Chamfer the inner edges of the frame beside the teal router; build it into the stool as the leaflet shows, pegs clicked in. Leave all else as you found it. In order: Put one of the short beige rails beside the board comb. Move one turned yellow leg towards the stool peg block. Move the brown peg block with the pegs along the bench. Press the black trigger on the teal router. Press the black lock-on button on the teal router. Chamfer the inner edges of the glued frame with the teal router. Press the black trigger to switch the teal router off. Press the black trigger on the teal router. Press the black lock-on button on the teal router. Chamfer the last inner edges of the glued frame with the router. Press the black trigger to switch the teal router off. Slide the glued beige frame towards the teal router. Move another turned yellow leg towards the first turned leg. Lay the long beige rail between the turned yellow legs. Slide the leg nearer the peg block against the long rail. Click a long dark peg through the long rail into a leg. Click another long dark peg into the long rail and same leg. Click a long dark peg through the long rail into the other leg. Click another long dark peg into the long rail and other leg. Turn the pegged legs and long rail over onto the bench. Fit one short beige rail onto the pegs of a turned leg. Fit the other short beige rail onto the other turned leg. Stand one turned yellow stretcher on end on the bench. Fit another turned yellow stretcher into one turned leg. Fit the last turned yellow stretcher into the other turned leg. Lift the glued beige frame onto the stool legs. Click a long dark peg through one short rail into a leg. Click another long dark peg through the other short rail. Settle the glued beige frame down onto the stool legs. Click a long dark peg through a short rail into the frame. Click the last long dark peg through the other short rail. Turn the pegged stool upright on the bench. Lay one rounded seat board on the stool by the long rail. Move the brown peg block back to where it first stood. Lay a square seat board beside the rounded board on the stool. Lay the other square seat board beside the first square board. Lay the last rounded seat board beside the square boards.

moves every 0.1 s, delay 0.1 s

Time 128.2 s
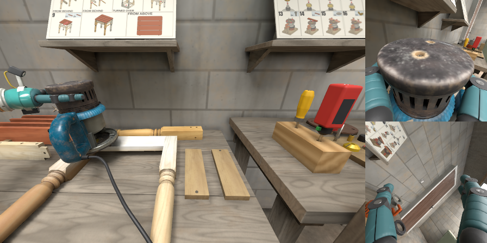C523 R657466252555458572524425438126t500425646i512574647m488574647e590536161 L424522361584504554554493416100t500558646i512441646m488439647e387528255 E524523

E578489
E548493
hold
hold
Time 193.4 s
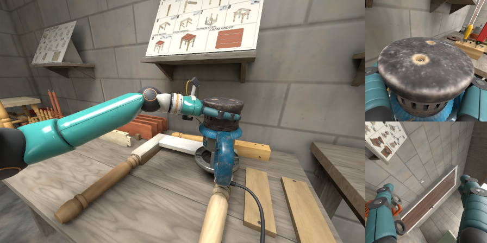C520 R656468192578458547500425434126t500425646i512574647m488574647e560537133 L535528352596521519520496402101t500558645i512441646m488440647e418532301 E546520

hold
hold
hold
hold
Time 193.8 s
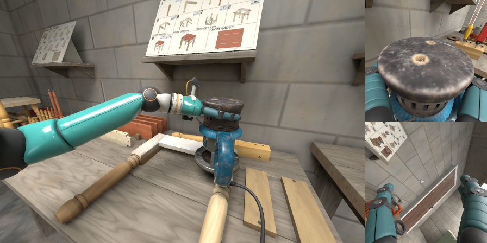C520 R656468192578458547500425434126t500425646i512574647m488574647e560537133 L535528352596521519520496402101t500558645i512441646m488440647e418532301 E546520

hold
hold
hold
hold
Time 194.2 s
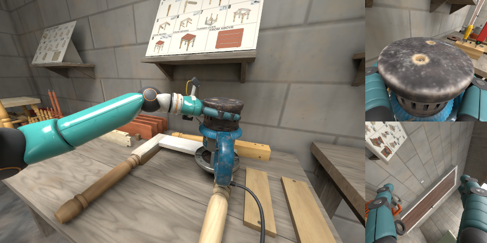C520 R656468192578458547500425434126t500425646i512574647m488574647e560537133 L535528352596521519520496402101t500558645i512441646m488440647e418532301 E546520

hold
hold
hold
hold
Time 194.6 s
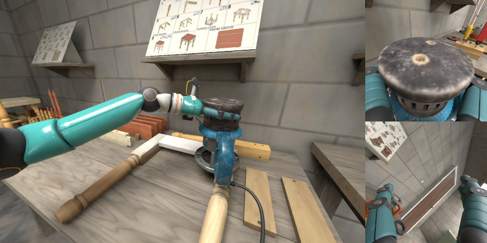C520 R656468192578458547500425434126t500425646i512574647m488574647e560537133 L535528352596521519520496402101t500558645i512441646m488440647e418532301 E546520

hold
hold
hold
hold
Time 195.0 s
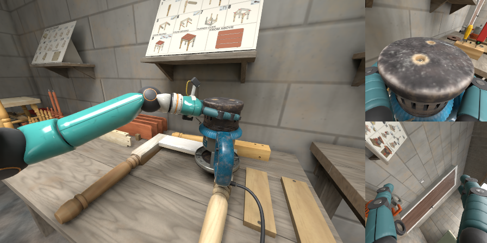C520 R656468192578458547500425434126t500425646i512574647m488574647e560537133 L535528352596521519520496402101t500558645i512441646m488440647e418532301 E546520

hold
hold
hold
hold
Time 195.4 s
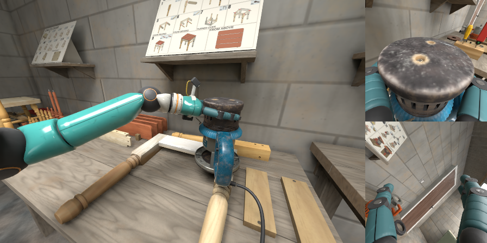C520 R656468192578458547500425434126t500425646i512574647m488574647e560537133 L535528352596521519520496402101t500558645i512441646m488440647e418532301 E546520

hold
hold
L499488499501502500500
L498490499503504500500
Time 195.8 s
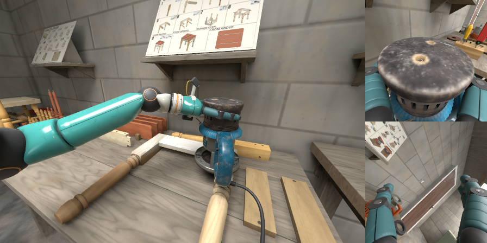C520 R656468192578458547500425434126t500425646i512574647m488574647e560537133 L535528352596521519520496402101t500558645i512441646m488440647e418532301 E546520

L498491500503503499500e497496504
L498491500502502499500e498497503
L498491500e498497503
L499491500e499497503
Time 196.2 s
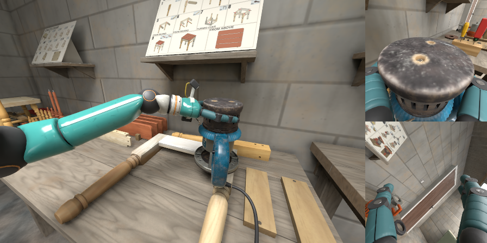C520 R656468192578458547500425434126t500425646i512574647m488574647e560537133 L535529352597520515515501401101t500559645i512441646m488440647e418532301 E546520

L499492500e499498503
Le498498503
L499492499e498497503
Le498497503
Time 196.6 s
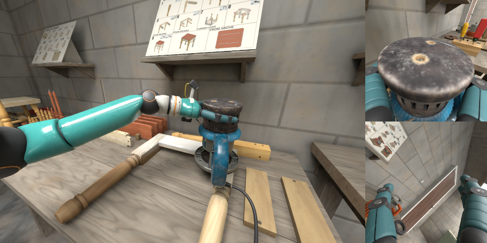C520 R656468192578458547500425434126t500425646i512574647m488574647e560537133 L535529353597519515515501401101t500558645i512441646m488440647e418532301 E546520

Le498497503
Le498497503
Le498497503
Le498497502
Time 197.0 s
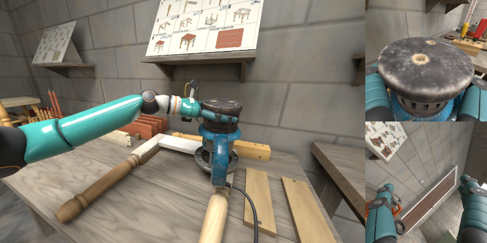C520 R656468192578458547500425434126t500425646i512574647m488574647e560537133 L535529352597519515515501401101t500558645i512441646m488440647e418532301 E546520

Le498497503
Le498497503
Le498497503
Le498497503
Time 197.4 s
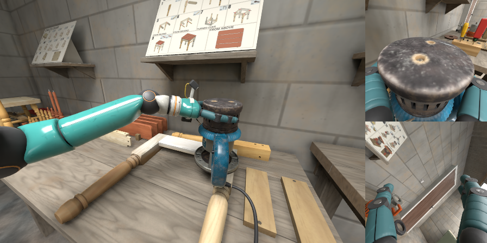C520 R656468192578458547500425434126t500425646i512574647m488574647e560537133 L535529352597519515515501401101t500558645i512441646m488440647e418532301 E546520

Le498497502
Le498497503
Le498497503
Le498497503
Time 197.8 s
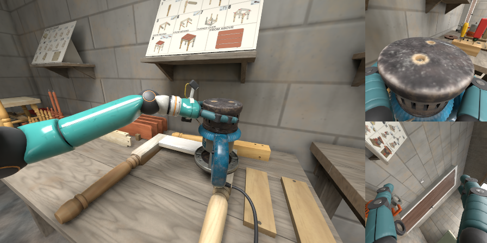C520 R656468192578458547499425434126t500425646i512574647m488574647e560537133 L535529352597519515515501401101t500558645i512441646m488440647e418532301 E546520

Le498497502
Le498497502
Le498497503
Le498497503
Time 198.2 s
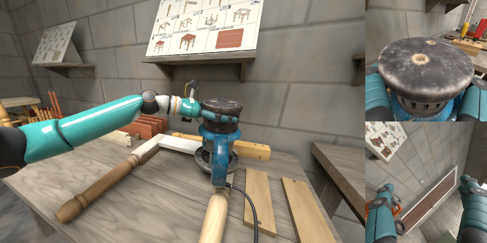C520 R656468192578458547499425434126t500425646i512574647m488574647e560537133 L535529352597519515515501401101t500558645i512441646m488440647e418532301 E546520

Le498497503
L499492500e498497503
L499492501499500501500e499497504
L499492502498500501500e499497505
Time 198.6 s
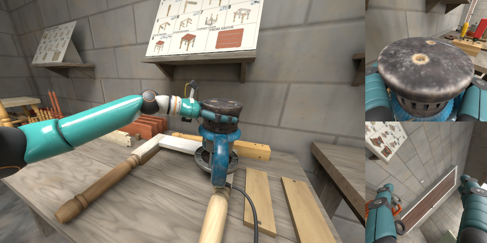C520 R656468192578458547500425434126t500425646i512574647m488574647e560537133 L535529353597519515515501401101t500558645i512441646m488440647e418532301 E546520

L500492503498500500500e500496505
L499491504498500500500e500496505
L499491503498499501500e499496505
L499490502498499501500e498496505
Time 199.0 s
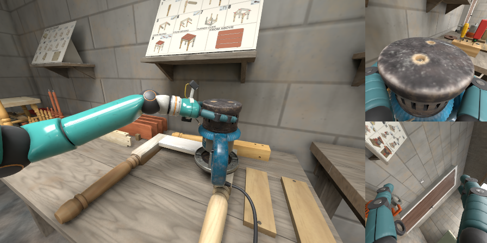C520 R656468192578458547499425434126t500425646i512574647m488574647e560537133 L535530354597520514514498401101t500559645i512441646m488440647e419532302 E546520

Le498495504
Le498496503
Le498496503
Le498496504
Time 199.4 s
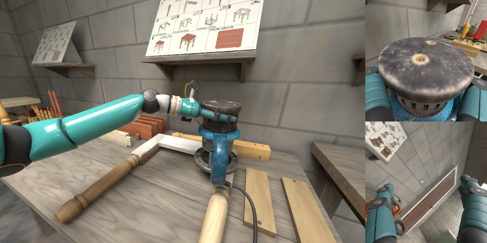C520 R656468192578458547499425434126t500425646i512574647m488574647e560537133 L535530354597521514515497401101t500558645i512441646m488440647e419532302 E546520

Le498496504
Le498496504
Le498496504
Le498496504
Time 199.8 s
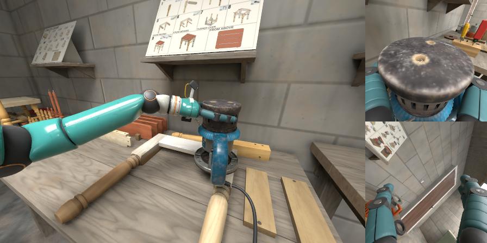C520 R656468192578458547500425434126t500425646i512574647m488574647e560537133 L535530354597521514515497401101t500558645i512441646m488440647e419532302 E546520

Le498496504
L499490500e498496504
L499491500e498497503
L499493500e498498503
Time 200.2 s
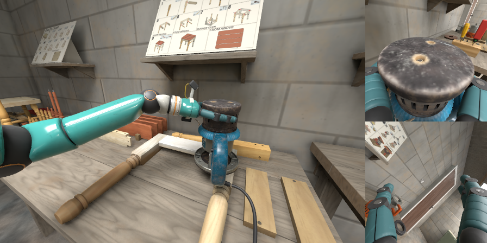C520 R656468192578458547500425434126t500425646i512574647m488574647e560537133 L535530354597521514515497401101t500558645i512441646m488440647e419532302 E546520

Le498497503
Le498497503
Le498497503
Le498497503
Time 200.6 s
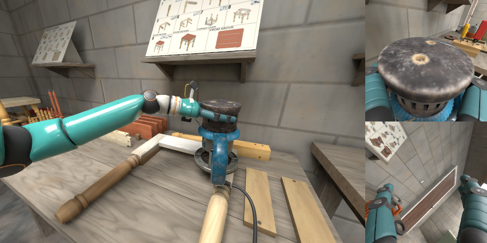C520 R656468192578458547499425434126t500425646i512574647m488574647e560537133 L535530355597520514515496401101t500558645i512441646m488440647e419532302 E546520

Le498497503
Le498497503
Le497497503
Le497496503
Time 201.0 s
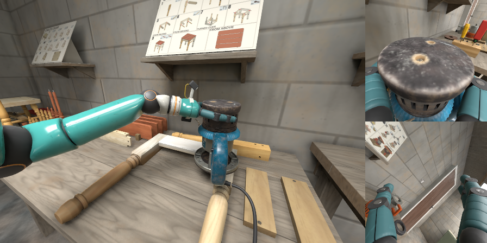C520 R656468192578458547500425434126t500425646i512574647m488574647e560537133 L535530355597520514515496401101t500558645i512441646m488440647e419532302 E546520

Le498497503
Le498497502
Le498497503
Le498497503
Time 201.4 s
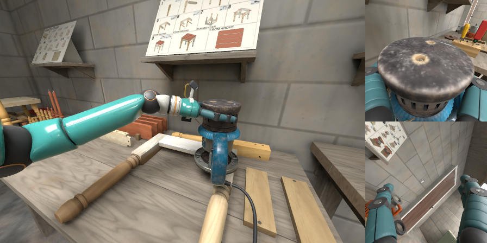C520 R656468192578458547500425434126t500425646i512574647m488574647e560537133 L535530355597520514515496401101t500558645i512441646m488440647e419532302 E546520

Le498497503
Le498496503
Le497496503
Le498497503
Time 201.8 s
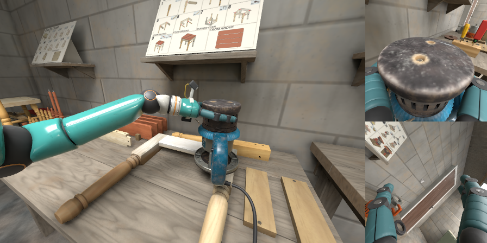C520 R656468192578458547499425434126t500425646i512574647m488574647e560537133 L535530355597520514515496401101t500558645i512441646m488440647e419532302 E546520

Le498497503
Le498497503
Le498497503
Le498497503
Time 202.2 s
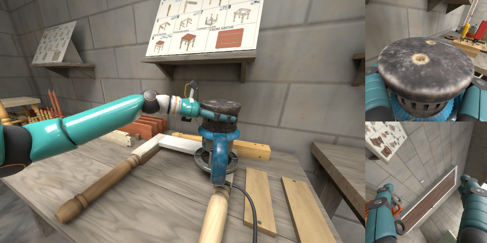C520 R656468192578458547500425434126t500425646i512574647m488574647e560537133 L535530355597520514515496401101t500558645i512441646m488440647e419532302 E546520

Le498497503
Le498497503
Le498497503
Le498496503
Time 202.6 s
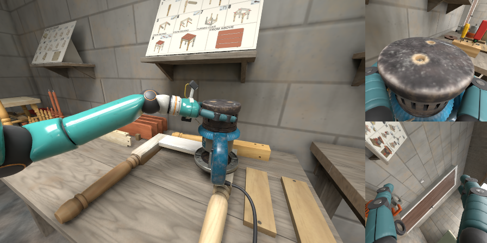C520 R656468192578458547500425434126t500425646i512574647m488574647e560537133 L535530355597520514515496401101t500558645i512441646m488440647e419532302 E546520

Le498496503
Le498497503
Le498497503
Le498497503
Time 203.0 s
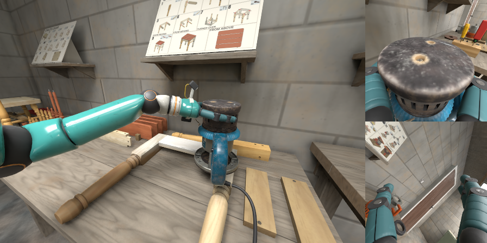C520 R656468192578458547500425434126t500425646i512574647m488574647e560537133 L535530355597520514515496401101t500558645i512441646m488440647e419532302 E546520

Le498497503
L500492500e498497503
L501492500e499496504
L502492501e500497504
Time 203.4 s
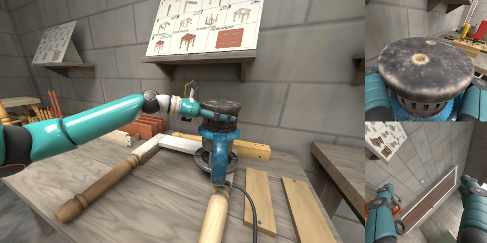C520 R656468192578458547500425434126t500425646i512574647m488574647e560537133 L535530355597520514515496401101t500558645i512441646m488440647e419532302 E546520

L503492503e502497505
L504492504e502497506
L505492504e503497506
L505492504e503497506
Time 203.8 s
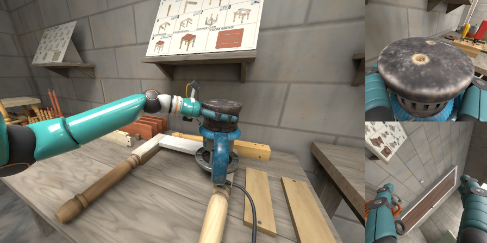C520 R656468192578458547500425434126t500425646i512574647m488574647e560537133 L536530356597520513514496401101t500559645i512441646m488440647e420532303 E546520

L504492504e502496505
L504492504e502496505
L504492504e503497505
L504492504e503497505
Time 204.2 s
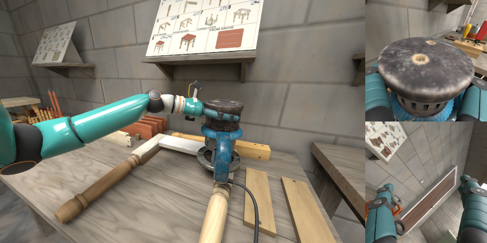C520 R656468192578458547499425434126t500425646i512574647m488574647e560537133 L538530357597520513514496401101t500559645i512441646m488440647e422532305 E546520

L504492504e502497506
L504492503500499500500e502497506
L504492503e502497505
L505492503e503496505
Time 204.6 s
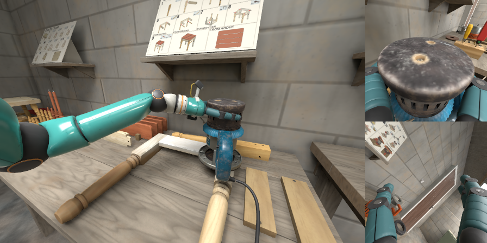C520 R656468192578458547500425434126t500425646i512574647m488574647e560537133 L539530358597520514515496401101t500558645i512441646m488440647e424531306 E546520

L505492504e504496505
L504493504e503497505
L503493504e502497505
L503493503e502498504
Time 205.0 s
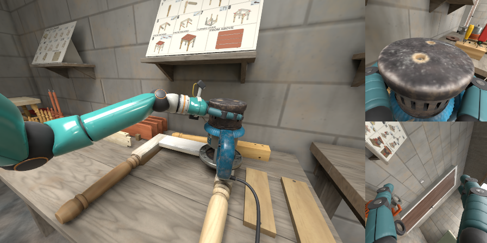C520 R656468192578458547499425434126t500425646i512574647m488574647e560538133 L541530360597520514515496401101t500559645i512441646m488440647e426531307 E546520

Le501498503
Le500498503
Le500497503
Le500497502
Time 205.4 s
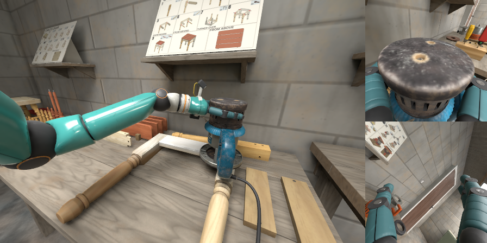C520 R656468192578458547500425434126t500425646i512574647m488574647e560537133 L542529360597520514515496401101t500559645i512441646m488440647e426531307 E546520

Le500498502
Le500498503
Le499498503
Le500498502
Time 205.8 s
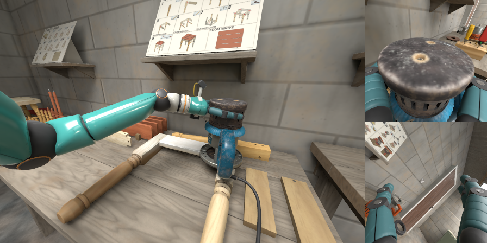C520 R656468192578458547500425434126t500425646i512574647m488574647e560537133 L542529360597520514515497401101t500558645i512441646m488440647e427531307 E546520

Le500498502
L501493501e500497503
Le499497503
L500493501e499498502
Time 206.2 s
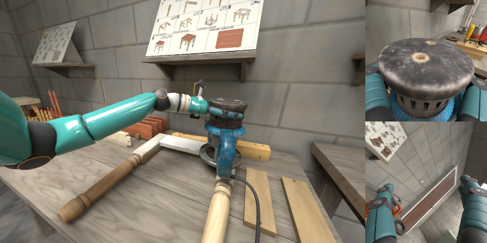C520 R656468192578458547499425434126t500425646i512574647m488574647e560537133 L542529360597520514515497401101t500558645i512441646m488440647e427531307 E546520

L499493501e498498502
L497493502e497497502
L496492503e497496502
L495492503e496496502
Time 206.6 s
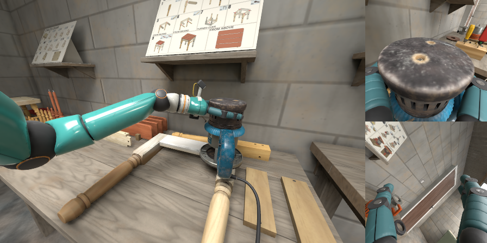C520 R656468192578458547500425434126t500425646i512574647m488574647e560537133 L541530360597520514515497401101t500559645i512441646m488440647e426531307 E546520

L495492504e496497503
L495491504e496496503
L494491505e495495503
L493491505e495495503
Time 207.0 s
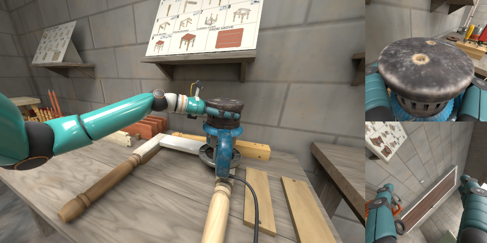C520 R656468192578458547500425434126t500425646i512574647m488574647e560537133 L539530361597520513514496401101t500559645i512441646m488440647e425531307 E546520

L493491504e494496503
L494491504e495496503
L494491504e495495503
L494491505e495495502
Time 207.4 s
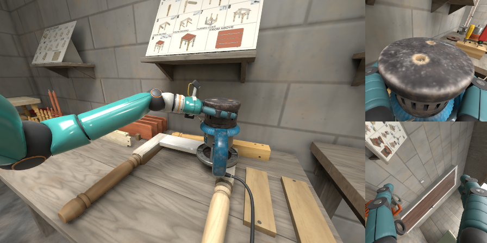C520 R656468192578458547500425434126t500425646i512574647m488574647e560537133 L537530362597520513515496401101t500559645i512441646m488440647e424531306 E546520

L494491504e495496503
L494491504e495496503
L494492504e495495503
L494492504e495495502
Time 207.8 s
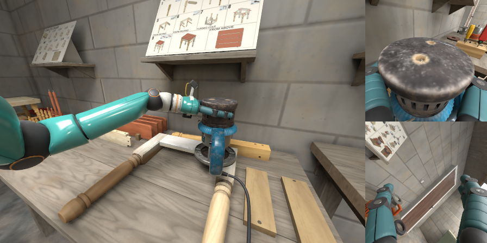C520 R656468192578458547500425434126t500425646i512574647m488574647e560537133 L535530364597520513515496401101t500559645i512441646m488440647e423531306 E546520

L495492504e495496503
L497492503e496496503
L498492502e497496503
Le497496503
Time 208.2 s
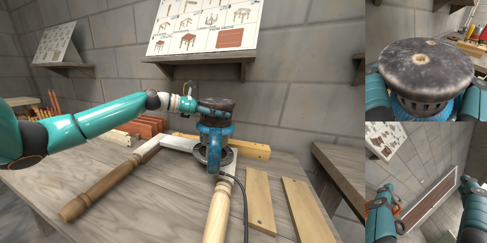C520 R656468192578458547500425434126t500425646i512574647m488574647e560537133 L534530364597520514515496401101t500559645i512441646m488440647e423530306 E546520

Le497496503
Le497496503
Le497496503
Le497496503
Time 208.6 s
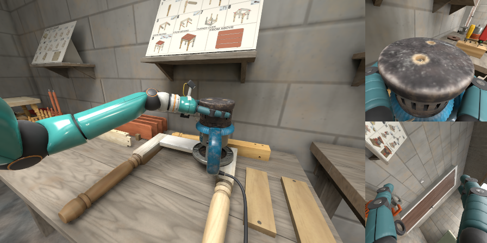C520 R656468192578458547499425434126t500425646i512574647m488574647e560537133 L534530365597520514515496401101t500559645i512441646m488440647e423531306 E546520

Le497496503
Le497496503
Le497496503
Le497496503
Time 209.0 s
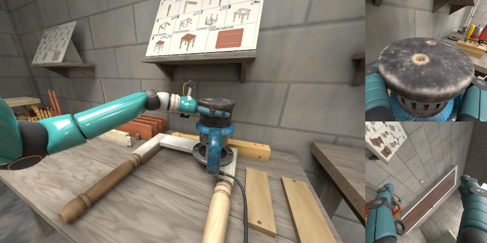C520 R656468192578458547500425434126t500425646i512574647m488574647e560537133 L534530365597520514515496401101t500559645i512441646m488440647e423531306 E546520

L497492502e496496503
L496491503e495496503
L494491504e495495502
L493492504e495495502
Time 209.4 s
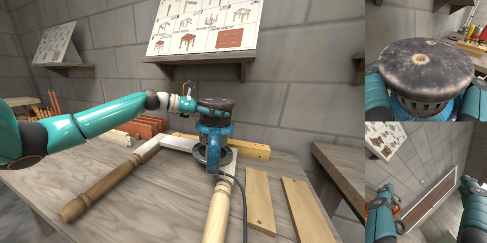C520 R656468192578458547500425434126t500425646i512574647m488574647e560537133 L533530365597520514515496401101t500559645i512441646m488440647e422530306 E546520

L493492504e494496502
L494492504e494496503
L494491504e495495502
L493491504e495495502
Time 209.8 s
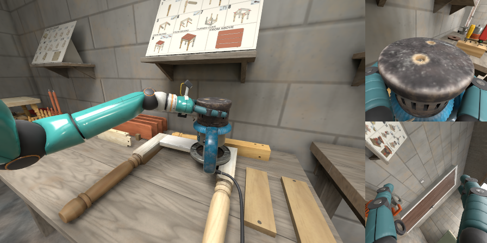C520 R656468192578458547500425434126t500425646i512574647m488574647e560537133 L531530366597520514515496401101t500559645i512441646m488440647e422530306 E546520

L493492504e494496502
L493492505e494496503
L493491505e495495502
L494491505500498501500e495495502
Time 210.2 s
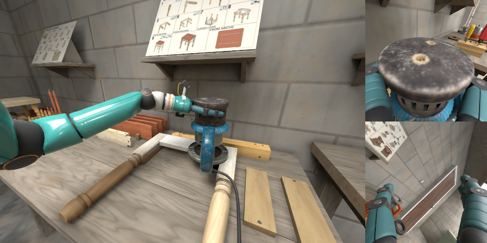C520 R656468192578458547500425434126t500425646i512574647m488574647e560537133 L529530367597520514515496401101t500559645i512441646m488440647e421530306 E546520

L494492504e495495502
L494492503e495496503
L493491504e495495503
L493492504e495495503
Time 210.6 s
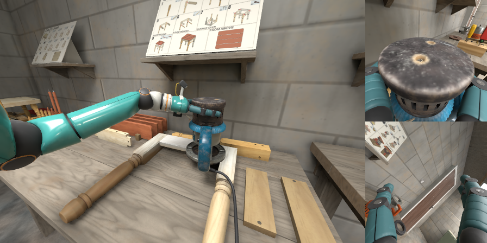C520 R656468192578458547500425434126t500425646i512574647m488574647e560537133 L527530368597520515516496401101t500559645i512441646m488440647e420530305 E546520

L493492505e495495503
L493491504e495495503
L493491504e495495503
L494491504e495495503
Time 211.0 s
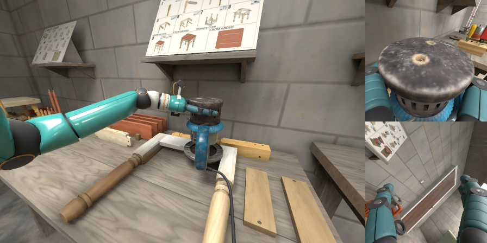C520 R656468192578458547500425434126t500425646i512574647m488574647e560537133 L525530369597520515516496401101t500559645i512441646m488440647e419530305 E546520

L494492504e495495503
L494491504e495495503
L493491504e495495503
L493491504e495495503
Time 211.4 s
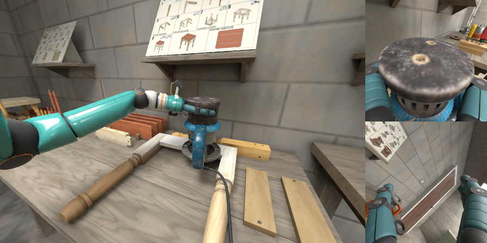C520 R656468192578458547500425434126t500425646i512574647m488574647e560537133 L523530371597520515516496401101t500559645i512441646m488440647e418530305 E546520

L494491504e495495503
L494491504e495495503
L494492503e495495502
L494492503e495495502
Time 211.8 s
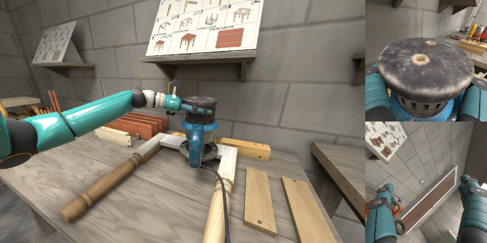C520 R656467192578458547500425434126t500425646i512574647m488574647e560537133 L520530372597520515516496401101t500559645i512441646m488440647e418529305 E546520

L494492504e495495502
L494492504e495495503
L494492503e495495502
Le496495502
